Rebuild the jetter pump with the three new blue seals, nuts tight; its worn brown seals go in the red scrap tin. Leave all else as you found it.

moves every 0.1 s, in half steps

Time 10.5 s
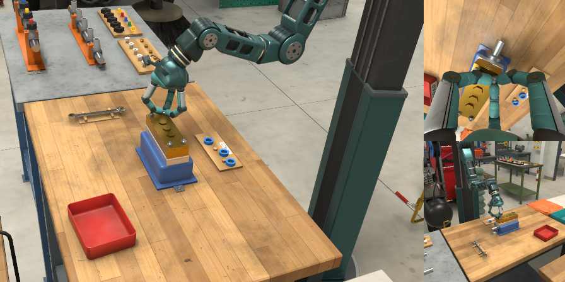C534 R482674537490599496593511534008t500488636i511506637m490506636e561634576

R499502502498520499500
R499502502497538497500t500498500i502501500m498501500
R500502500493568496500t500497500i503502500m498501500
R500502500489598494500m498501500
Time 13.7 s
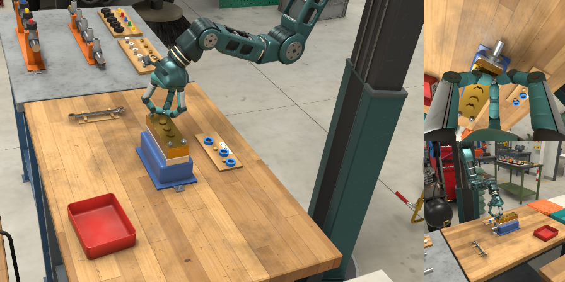C534 R482674537489599496594511533008t500488636i511507637m490506636e561634576

Rt500505497i492495494m507496496
Rt500502499i496498498m503498499
R497502500500502500500t500499500i501500500m499500500
R497502500498516499500t500498500
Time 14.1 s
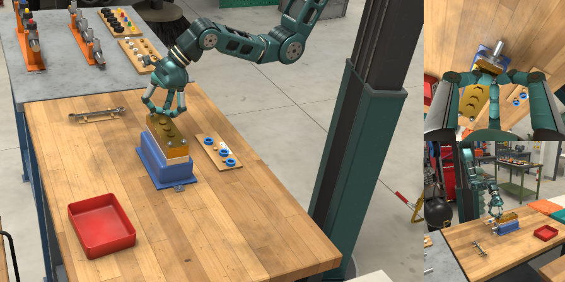C534 R482674537489599495594512532008t500488636i511506637m489506636e561634576

R498502499495538496500t500497500i502501500m498501500
R500502500493568496500i503501500m498501500
R501502498491598495500m498501500
R500500497489612494500t500499500
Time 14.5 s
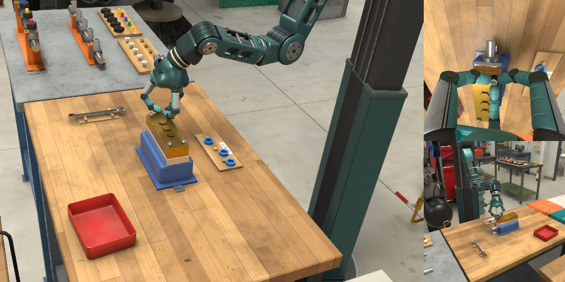C534 R482675538490599495598509484014t500485636i514508637m487507636e560632572

R498498499488616495500
R498498499488616495500
R498500499488616495500
R498500499489616494500m499500501
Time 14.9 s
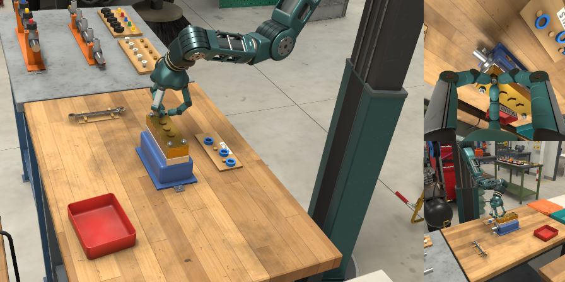C534 R482675537490599495550501414015t500484636i514508637m487508636e550625563

R500498500489612494500
R499498502493576496500
R499500502497530497500
hold
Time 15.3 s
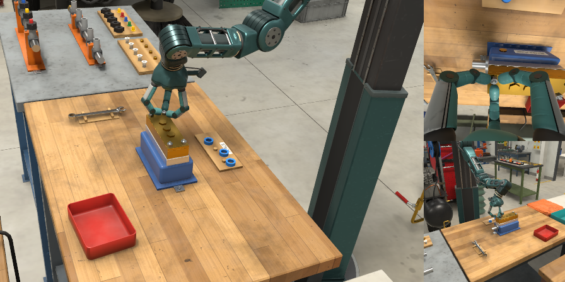C534 R482674537489599495497495400015t500484636i514508636m487508636e542619559

hold
Rt500504500i496498500m503498500
R499500502500498500500m504498500
R500500500500496500500t500504501i496497500
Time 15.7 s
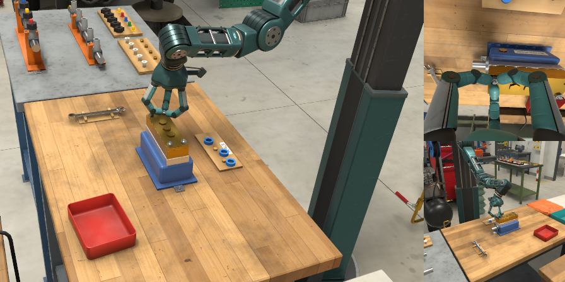C534 R482674538490599495497495400010t500487636i512507637m488507636e542619560

R500502500500494500500t500499500i500500499m504498500
R500502500503480500500t500503498i495497496m504497497
R500502500506458502500
R500502500507426504500t500503498
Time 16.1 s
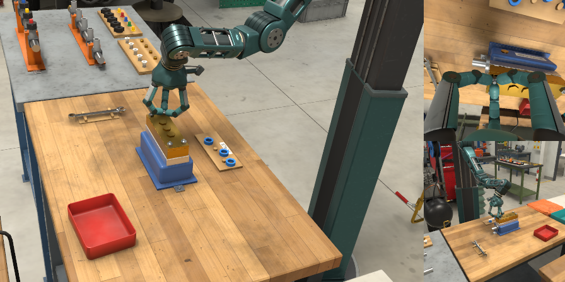C534 R482674537490599495514497401009t500487636i512507636m489506636e544621560

R500502500509398505500
R500502500511386506500t500503498i494496496m505497496
R500502500512384507500t500504498i493496496
R500502500512384507500t500504497i493496495m506496495
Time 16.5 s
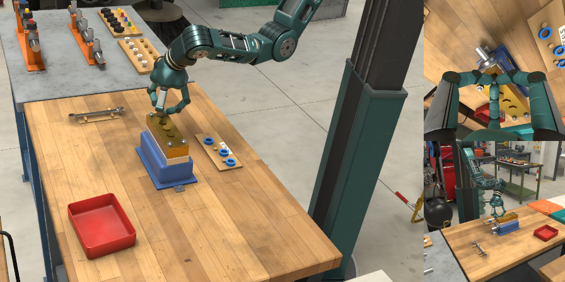C534 R482674537491599495581504441009t500487636i512507636m489506636e555629567

R500504500512384507500
R500504500512386507500t500505496i492495494m508496494
R499502502511392506500
R499502502506428505500t500507496i490494494m509495495
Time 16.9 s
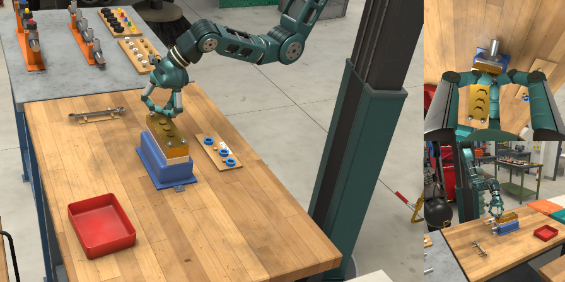C534 R482674537491599496597510521009t500487636i511506636m490506635e561633575

R497502500502472504500i490494493m509495494
hold
Rt500508494i489493491m510494492
Rt500507495i490494492m509495493
Rt500503498i496497497m504498497
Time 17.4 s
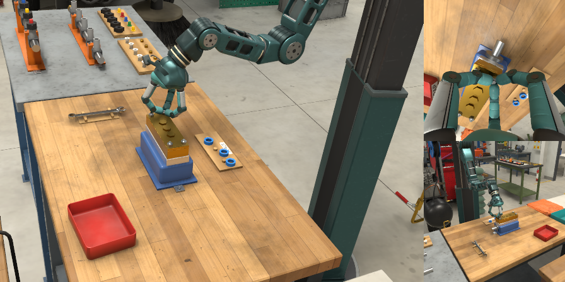C534 R482674537489599496594511533008t500488636i511506636m490506635e561634576

R497502500498502499500t500499500i501500500m500500501
R497502500498518499500m499501500
R497502500497538497500t500498500i502501500m498501500
R500504500495568496500t500497500i503501500m498501500
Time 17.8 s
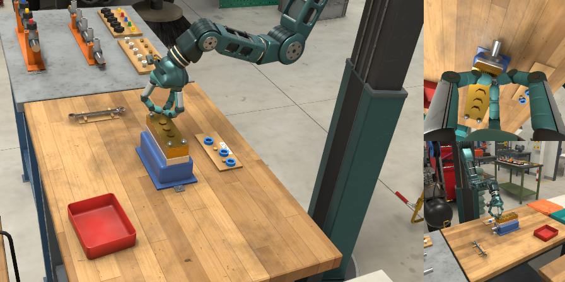C534 R482675538490599496599510513011t500486636i512507636m488507635e561634575

R501502498492596494500
R500500497491612495500m499501500
R498500499491616495500
R498498499491616495500
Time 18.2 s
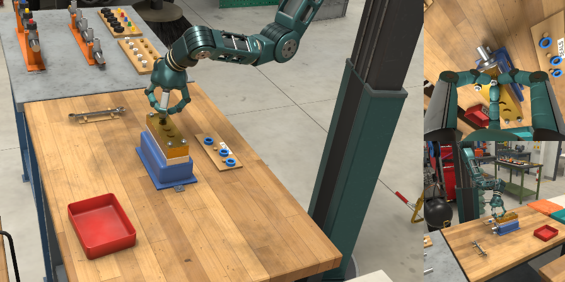C534 R482675538491600496576504435015t500484636i514508636m487508636e555629567

R497498497491614495500
R498498499489614494500t500499501m500500501
R499498502489612494500
R499498502495576496500
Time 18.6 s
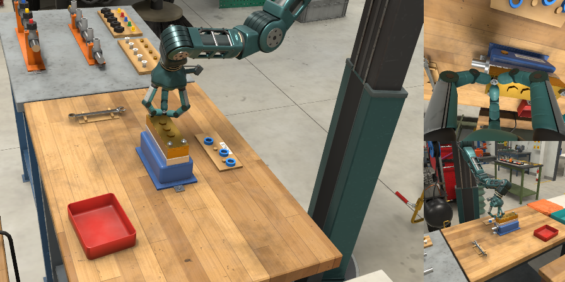C534 R482674537492600496504496400015t500484636i514508636m487508636e543619560

R499500502498530499500
Rm499501500
hold
Rt500502500i499499500m501500501
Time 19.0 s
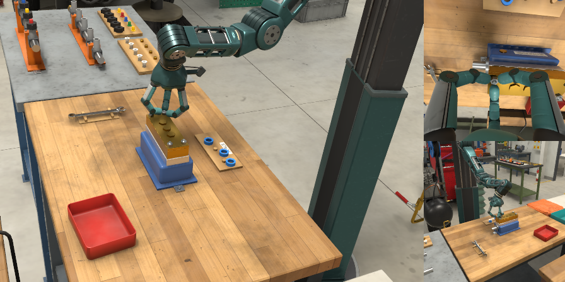C534 R482674537492600496498496400015t500484636i514508636m487508636e541618559

Rt500505500i496498500m503498501
R500502500500496500500t500505500
R500502500503482500500t500505500i496497500m504498500
R500502500503462500500t500499500i500500499m504497500
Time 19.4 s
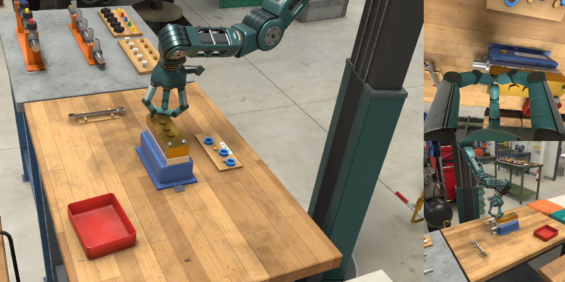C534 R482674538492600496507497400009t500488637i512507638m489506637e542618559

R501504498504432501500t500502498i496497497m503498498
R501504498507402504500t500504497i494497496m504498496
R502504501509386505500
R502504501509384505500
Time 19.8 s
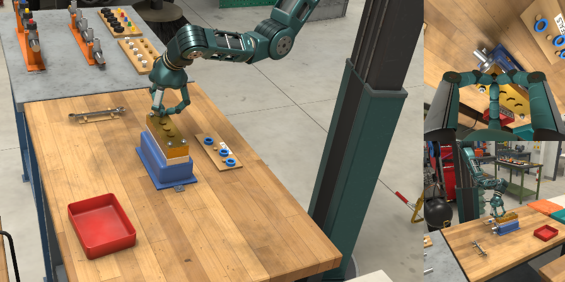C534 R482674537493600496571502430008t500488636i511507637m489506636e551626564

R502504501511382506500m504497497
R502504501511382506500i494496496m505497497
R502504501509384505500t500505497i493496495m506497496
R499504502509388505500
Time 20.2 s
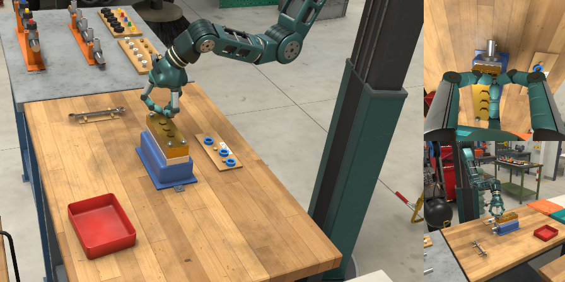C534 R482674537493600497599507508008t500488636i511506637m489506636e559632573

R499504502506420505500t500506496i492495494m507496496
R499502502502464504500
Rt500507496i491494493m509495495
hold
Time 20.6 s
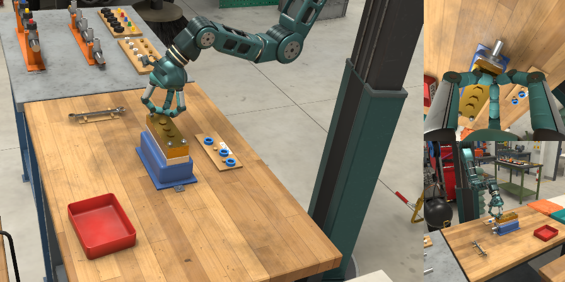C534 R482674537492600497594508533008t500488636i511506637m490506636e560633575

Rm509495494
Rt500503498i496497497m504498497
R499504502500502500500t500499500i501500500m500500499
R499504502498516499500m499501500
R499504502497534500500t500498500i502501500m498501500
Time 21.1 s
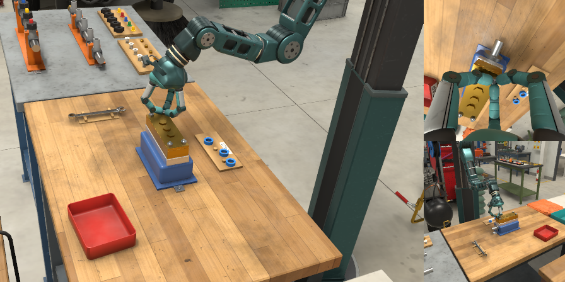C534 R482674537493600496596508529009t500487636i511507636m489506635e560633575

R500504500496564499500t500497500i503502500m498501500
R500502500493594496500m498501500
R498500499491612495500t500498500
R500498497491616495500
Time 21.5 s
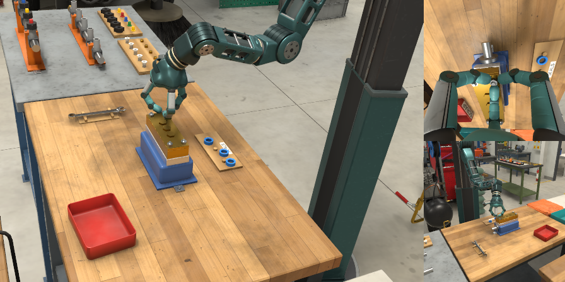C534 R482675538493600496594505465015t500484636i514508636m486508636e557631570

R497498497493616496500m499500500
R497500497493616496500
R498500499491614495500m500500501
R500498500491612495500
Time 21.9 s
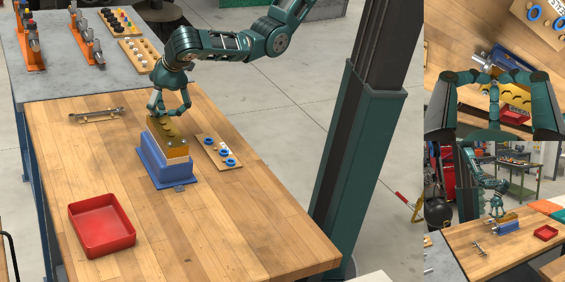C534 R482675537492600496534499406016t500484636i514508636m486508636e546622561

R499498502494580498500
R499498502498534499500
hold
Rm499501501
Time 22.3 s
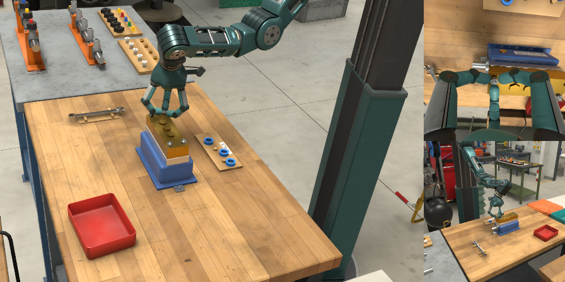C534 R482674537492600496498496400015t500484636i514508636m487508636e541618559

Rt500501501i499499500m500500501
Rt500505500i496498500m504498500
R500502500500498500500t500505500
R500502500502484501500t500505500i496498500m504498500
